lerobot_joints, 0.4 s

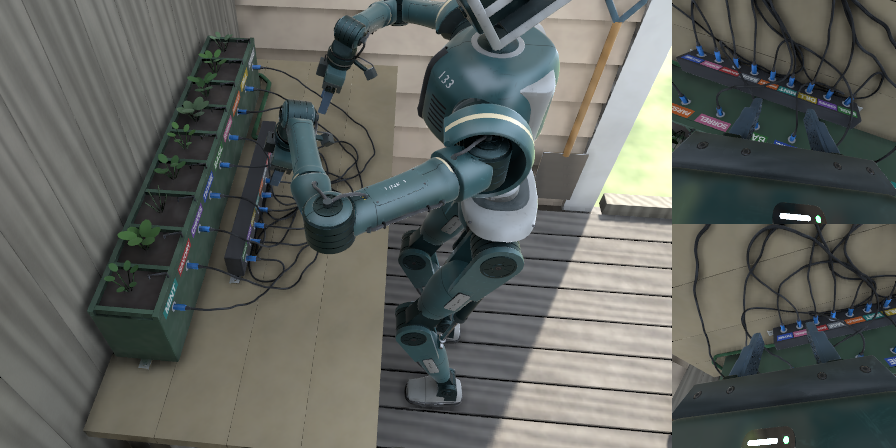R joints 58 52 -58 131 -118 98 -112, 401 -182 1008, 31 5 -95, -2 100 4, 60. L joints 88 37 -91 111 -108 73 -101, 477 79 1010, 32 -19 -93, 0 98 -20, 60. Torso joints 448. Base. Camera 213 1029 1961, 9 -64 -76, -99 -12 -1
{"right_j1.pos": 58.0, "right_j2.pos": 51.5, "right_j3.pos": -58.0, "right_j4.pos": 130.9, "right_j5.pos": -117.5, "right_j6.pos": 98.0, "right_j7.pos": -112.2, "right_grip.pos": 54, "left_j1.pos": 88.0, "left_j2.pos": 37.2, "left_j3.pos": -91.3, "left_j4.pos": 111.1, "left_j5.pos": -107.8, "left_j6.pos": 72.8, "left_j7.pos": -101.4, "left_grip.pos": 54, "t1.pos": 448.1, "forward.pos": 0.0, "left.pos": 0.0, "turn_left.pos": 0.0}

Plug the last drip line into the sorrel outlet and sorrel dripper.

{"right_j1.pos": 60.9, "right_j2.pos": 50.8, "right_j3.pos": -57.8, "right_j4.pos": 133.1, "right_j5.pos": -115.4, "right_j6.pos": 103.4, "right_j7.pos": -110.3, "right_grip.pos": 54, "left_j1.pos": 92.1, "left_j2.pos": 52.7, "left_j3.pos": -93.7, "left_j4.pos": 127.6, "left_j5.pos": -107.5, "left_j6.pos": 79.7, "left_j7.pos": -101.5, "left_grip.pos": 54, "t1.pos": 448.5, "forward.pos": 0.0, "left.pos": 0.0, "turn_left.pos": 0.0}
